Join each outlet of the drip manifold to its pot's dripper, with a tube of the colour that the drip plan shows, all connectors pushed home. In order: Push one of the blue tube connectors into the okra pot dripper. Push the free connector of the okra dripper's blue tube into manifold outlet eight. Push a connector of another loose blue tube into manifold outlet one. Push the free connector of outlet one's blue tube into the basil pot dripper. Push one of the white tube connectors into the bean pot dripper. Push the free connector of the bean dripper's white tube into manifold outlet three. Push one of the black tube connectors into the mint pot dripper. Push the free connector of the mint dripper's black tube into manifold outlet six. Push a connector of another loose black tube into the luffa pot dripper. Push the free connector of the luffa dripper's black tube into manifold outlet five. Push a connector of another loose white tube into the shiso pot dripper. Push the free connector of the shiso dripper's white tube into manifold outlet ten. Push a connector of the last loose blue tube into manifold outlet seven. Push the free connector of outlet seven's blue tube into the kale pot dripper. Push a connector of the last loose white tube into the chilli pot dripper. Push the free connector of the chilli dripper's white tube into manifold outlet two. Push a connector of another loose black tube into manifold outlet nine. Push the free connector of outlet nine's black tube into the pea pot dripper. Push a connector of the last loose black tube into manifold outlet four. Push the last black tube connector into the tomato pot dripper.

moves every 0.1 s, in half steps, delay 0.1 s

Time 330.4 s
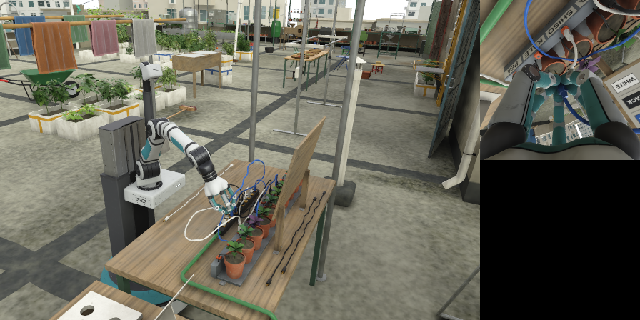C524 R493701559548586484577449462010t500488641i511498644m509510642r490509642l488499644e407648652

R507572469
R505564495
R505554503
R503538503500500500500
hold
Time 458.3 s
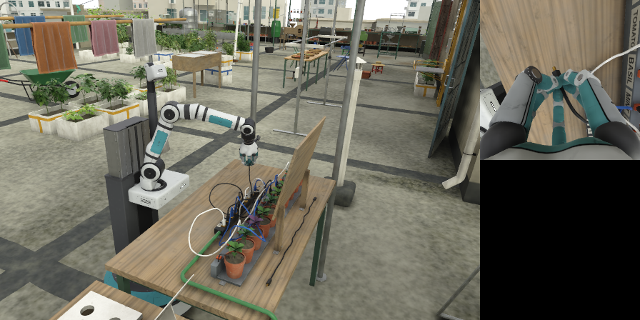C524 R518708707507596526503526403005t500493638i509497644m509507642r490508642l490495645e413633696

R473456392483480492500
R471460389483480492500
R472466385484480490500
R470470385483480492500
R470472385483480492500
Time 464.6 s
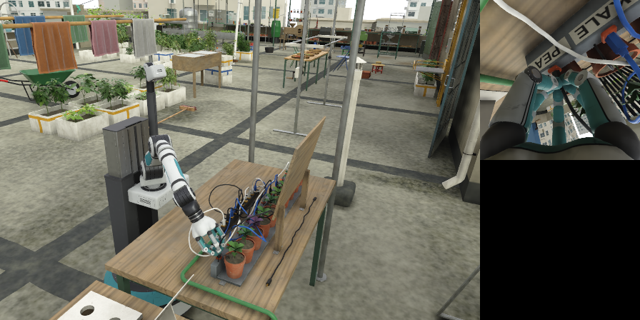C524 R484725531553582477574442465005t500494638i509497644m509507643r490508642l490495645e410658637

R500506498t500481508i513495501m505512503r496511503l488497500
R498502500t500480508i517494502m507516504r494514504l484497501
R493488505t500484507i519494503m508517505r493516505l482497502
R484470507i511497502m505510503r493513504l490498502
R473454510i503499501m502503501r492510504l497499501
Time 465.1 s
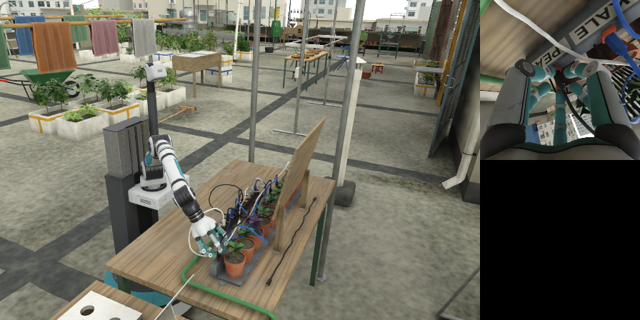C524 R484724531553582478574443465035t500474646i525491646m516522646r486520645l475492646e410657637

R466446515m499499500r498501501
R461436520r501497500
R454428523i499501500l501500500
R452428522m500499500r502497499
R459434520
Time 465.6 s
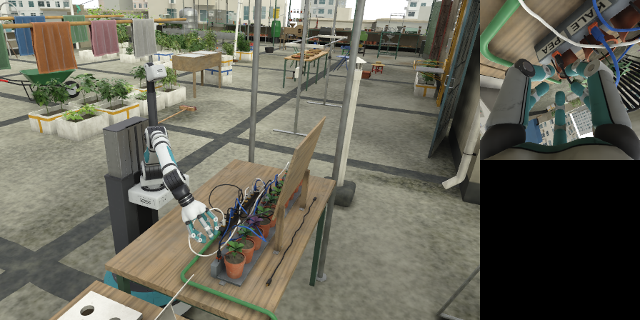C524 R472705536553582477574443465038t500473646i526492646m516522646r484523647l474492646e403648645

R475460513
hold
hold
hold
hold
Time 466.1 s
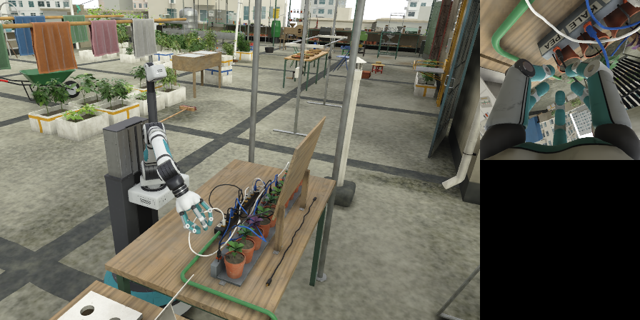C524 R469701537553582477574443465038t500473646i526492646m516522646r484522647l474492646e401646647

hold
R499498504
R499498506
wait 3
R500496502
R500490502e500494498
R500480502e500484498
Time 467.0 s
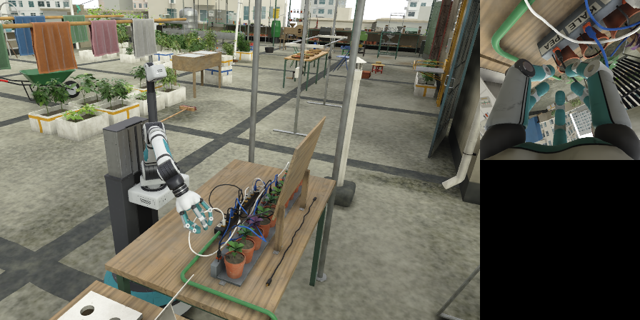C524 R469701538553582477574443465038t500473646i526492646m516522646r484522647l474492646e401646648

R498472502e500474498
R498464502e500466498
R498456502e500460500
R499450504e500458500
R499448504e500460500
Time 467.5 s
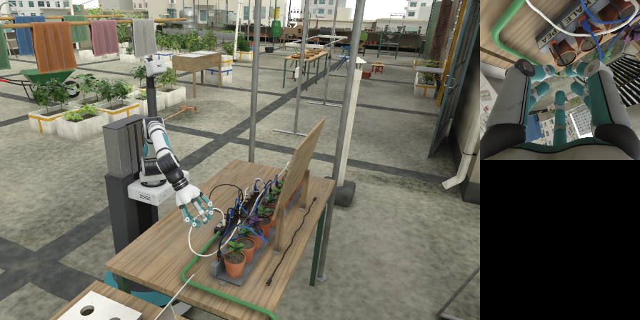C524 R469693537553582477574443465038t500473646i526492646m516522646r484522647l474492646e401638647

R500454502e500462498
R500458502e500462498
R500460502e500462498
R498460502e500460500
R498458502e500460500
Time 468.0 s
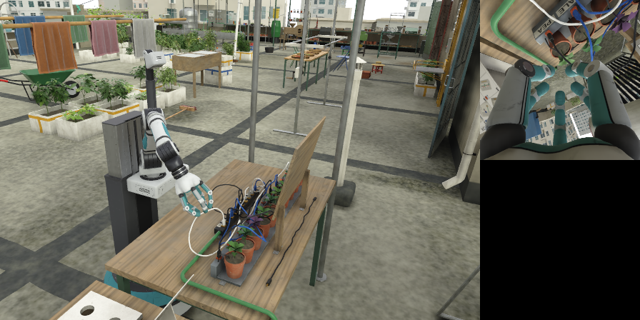C524 R469680538553582477574443465038t500473646i526492646m516522646r484522647l474492646e401625648

R497458503e500460500
R499456504e500462500
R500460502e500462498
R500460502e500460498
R500460502e500460498
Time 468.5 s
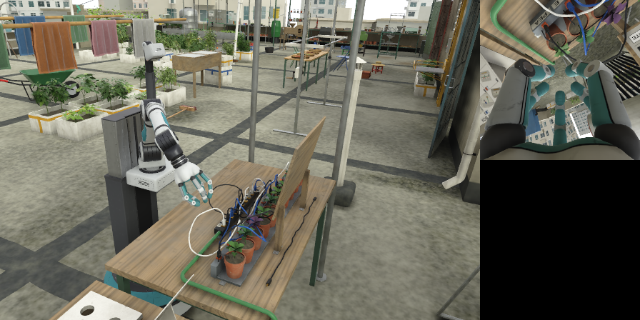C524 R469669538553582477574443465038t500473646i526492646m516522646r484522647l474492646e401614648

R497458503e500460500
R497456503e500462500
R500460502e500462498
R500460502e500460498
R500456502e500460498
